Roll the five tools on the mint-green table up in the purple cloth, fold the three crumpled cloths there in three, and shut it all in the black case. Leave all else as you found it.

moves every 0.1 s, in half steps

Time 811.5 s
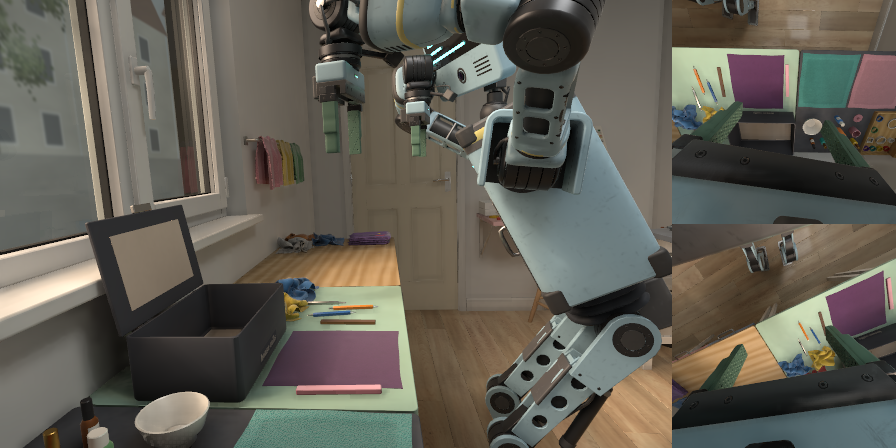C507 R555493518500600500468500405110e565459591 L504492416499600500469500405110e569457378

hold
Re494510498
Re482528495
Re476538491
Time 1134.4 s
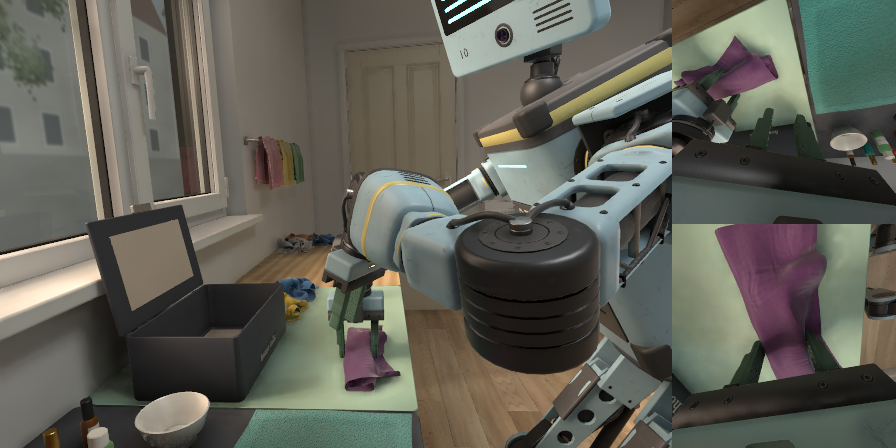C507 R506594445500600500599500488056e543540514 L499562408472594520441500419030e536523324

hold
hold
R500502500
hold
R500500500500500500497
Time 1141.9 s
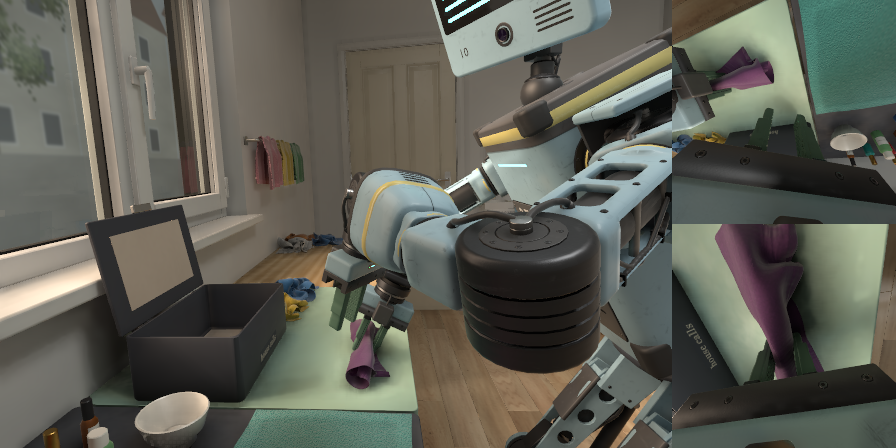C507 R508592445456590506589544490023e545542518 L499562408472594520441500419030e536523324

hold
hold
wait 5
R500498500500500500490
R498498500498500500497
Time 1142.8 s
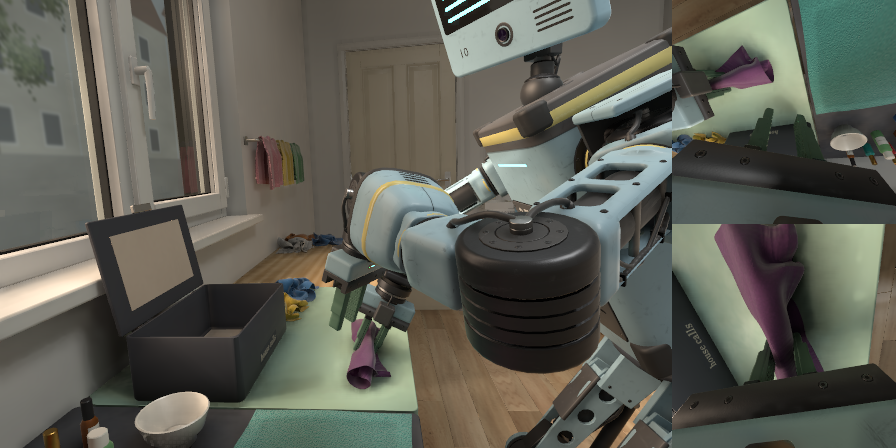C507 R509592445457590506589544490023e545542518 L499562408472594520441500419030e536523324

R496498498498500500490
R496498500500500500513
R498498500
R498500500500500500500
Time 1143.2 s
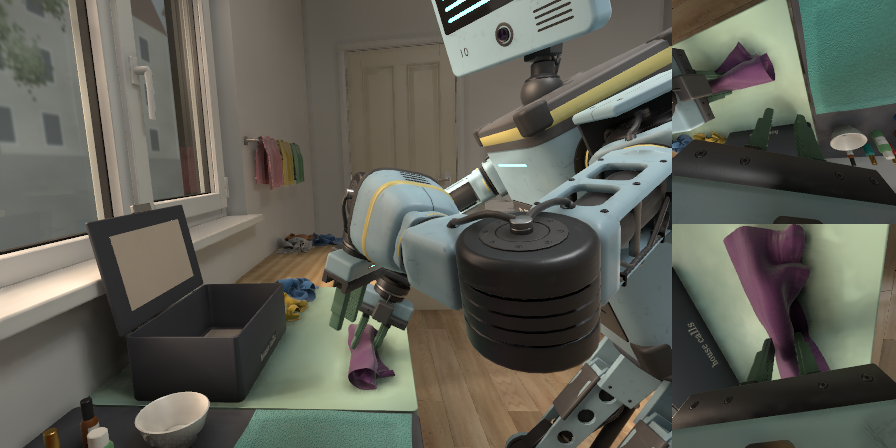C507 R508591445456590505589544489034e545542518 L499562408472594520441500419030e536523324

hold
hold
hold
hold
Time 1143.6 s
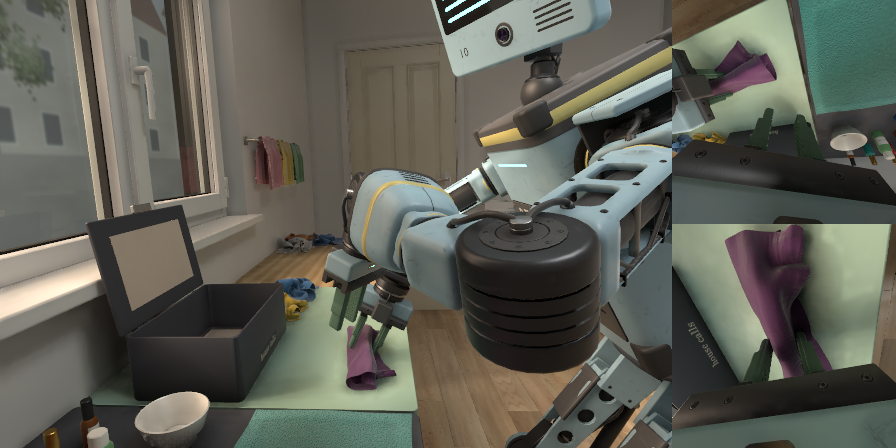C507 R508591445456590505589544489034e545542518 L499562408472594520441500419030e536523324

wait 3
R502500500
R504500500500500500503
R504496500
R506492500500500500503
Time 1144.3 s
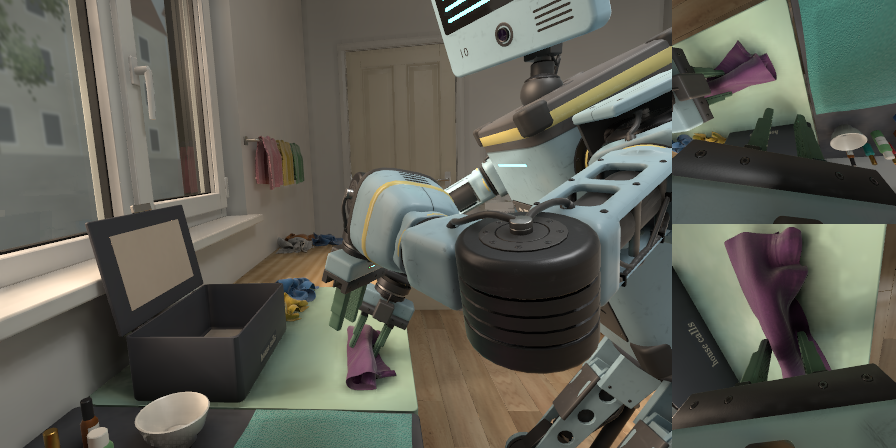C507 R508591445456590505589544489040e545542518 L499562408472594520441500419030e536523324

R506488500
R508486500
R508482500
R508480500500500500505
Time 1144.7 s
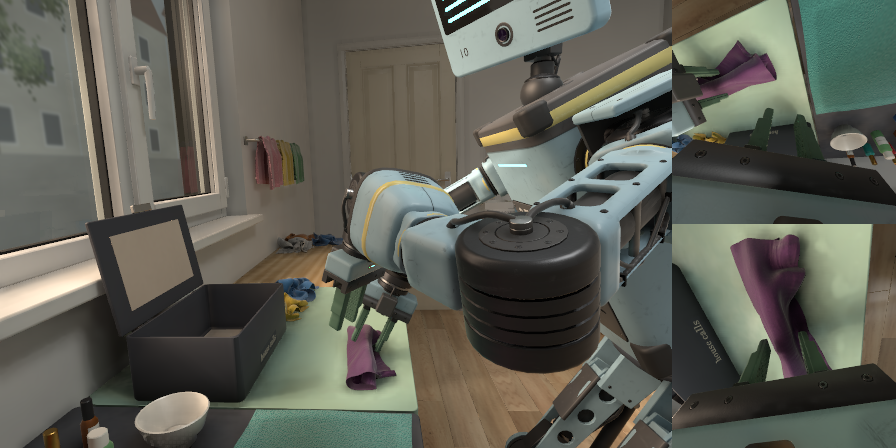C507 R510588445456590505589544489040e545541519 L499562408472594520441500419030e536523324

R508478500500502498500
R508476502498504496500
R510468504496506494500
R512464510496508494504e492484508
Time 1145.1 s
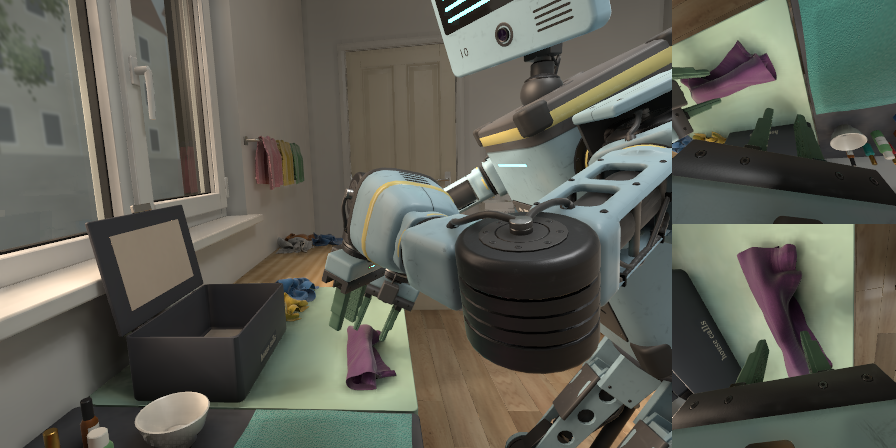C507 R512581445459591504590541486049e544540519 L499562408472594520441500419030e536523324

R510462512498508494500
R510464512498506494500
R508472508498504496500
R504482506498502498500
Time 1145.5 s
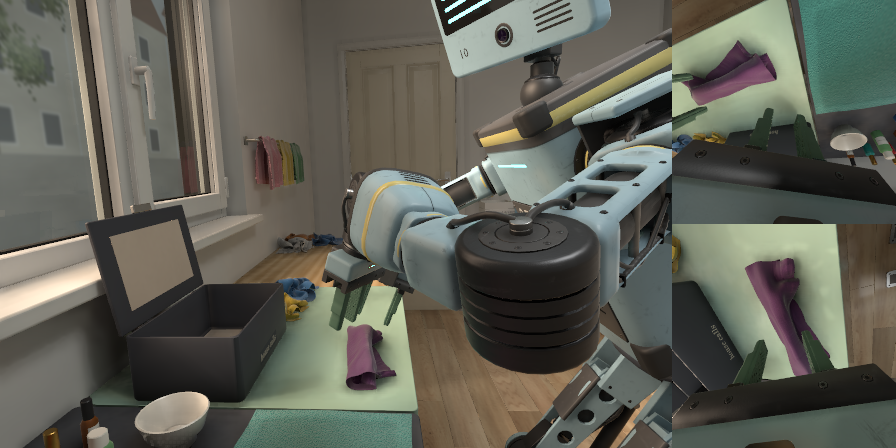C507 R514574447462593504591538481049e543537521 L499562408472594520441500419030e536523324

R502490502
hold
hold
hold
R494506496500498494505
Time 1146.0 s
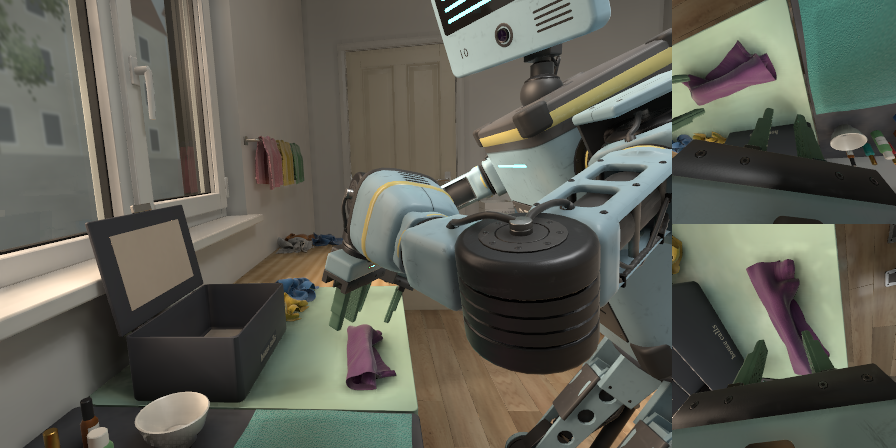C507 R515574448463593504591537481049e543537521 L499562408472594520441500419030e536523324

R488514494500496488513
R482522491499494482500
R478526489501490476508
R478528489501488474500
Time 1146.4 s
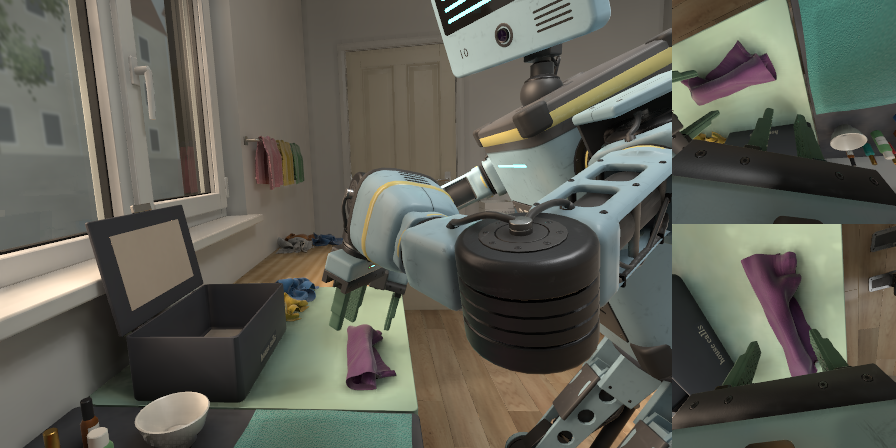C507 R512577446472596503595528484069e542537519 L499562408472594520441500419030e536523324

R482530491499488472506
R488530494499490476500
R494530498499492480500
R498530498499496486500
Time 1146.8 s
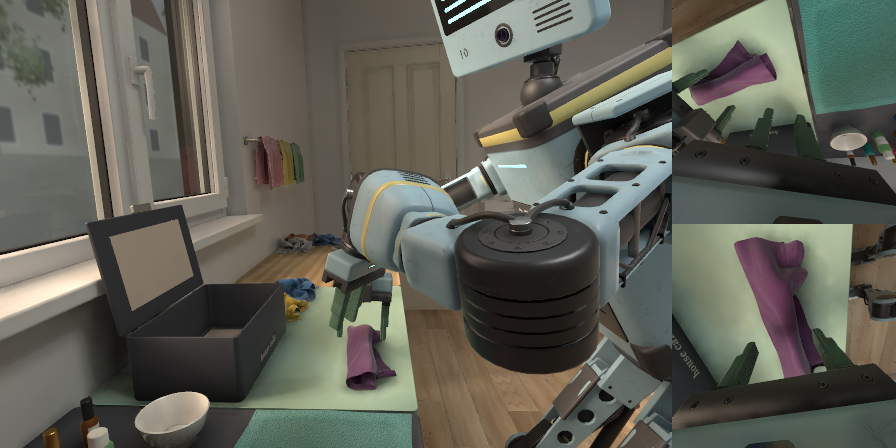C507 R508583444491600501599509492076e542538515 L499562408472594520441500419030e536523324

R496530500500498492500
R498530500500498496500
R498528500500498496500
R500524500500500496500
